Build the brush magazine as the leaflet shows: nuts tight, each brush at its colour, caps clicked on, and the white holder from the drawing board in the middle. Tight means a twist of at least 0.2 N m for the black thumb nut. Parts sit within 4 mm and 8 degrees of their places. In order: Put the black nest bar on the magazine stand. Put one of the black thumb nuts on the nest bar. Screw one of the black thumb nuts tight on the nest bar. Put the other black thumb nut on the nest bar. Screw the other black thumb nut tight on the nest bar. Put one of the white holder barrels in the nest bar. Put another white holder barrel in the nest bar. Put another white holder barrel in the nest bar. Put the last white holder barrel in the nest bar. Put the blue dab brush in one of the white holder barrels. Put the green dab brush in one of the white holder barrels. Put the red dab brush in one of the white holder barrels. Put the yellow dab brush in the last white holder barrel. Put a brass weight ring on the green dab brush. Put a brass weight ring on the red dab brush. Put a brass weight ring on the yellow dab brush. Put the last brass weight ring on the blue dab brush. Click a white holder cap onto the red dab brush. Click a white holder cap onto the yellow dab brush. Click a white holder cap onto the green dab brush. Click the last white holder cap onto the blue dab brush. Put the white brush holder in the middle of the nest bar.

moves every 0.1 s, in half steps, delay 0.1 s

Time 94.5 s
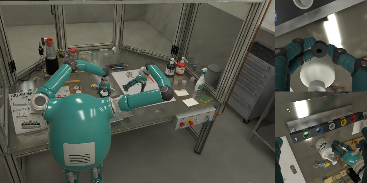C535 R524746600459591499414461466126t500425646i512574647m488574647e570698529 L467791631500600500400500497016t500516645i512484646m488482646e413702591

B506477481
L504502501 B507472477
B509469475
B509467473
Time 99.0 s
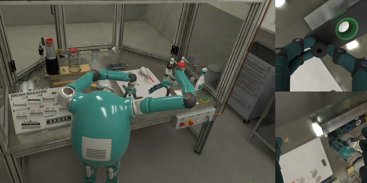C535 R569746594459591506410461483126t500425646i512574647m488574647e601698516 L519800634500600500401500515016t500516645i512484646m488482646e446734619

hold
L502504499500508500500t500484493i500511496m500511497
L500504500500546500500
L503502501500588500500
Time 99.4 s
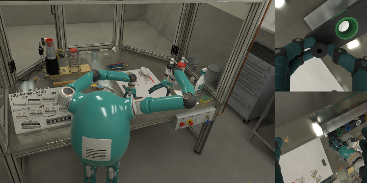C535 R569746594459591506410461483126t500425646i512574647m488574647e601698516 L519800634500600500404500529016t500516645i512484646m488482646e446734619

L503504501500608500500
L503504501500612500500
L504502499500612500500
L504502499500610500500
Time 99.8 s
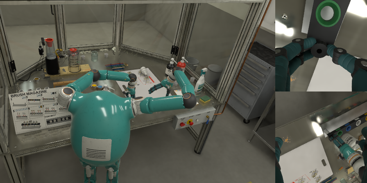C535 R569746594459591506410461483126t500425646i512574647m488574647e601698516 L519800635500600500455500589016t500516645i512484646m488482646e447734619

L504504499499610498500
L504504499499612498500
L503502497500612500500
L503502497502612499500
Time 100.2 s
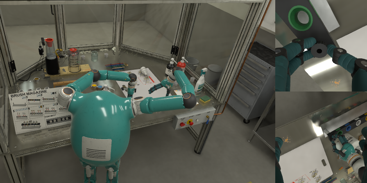C535 R569746594459591506410461483126t500425646i512574647m488574647e601698516 L520800635500600500535500594016t500516645i512484646m488482646e447734619

L503504495500612500500
L503504495500612500500
L503504495500612500500t500485494m500510497
L503504495500612500500
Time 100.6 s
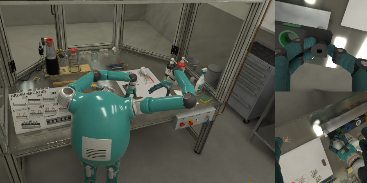C535 R569746594459591506410461483126t500425646i512574647m488574647e601698516 L520800635500600500588500547016t500516645i512484646m488482646e448734618

L500504494500612500500
L500504494500612500500
L498504494500610500500
L498502494500610500500
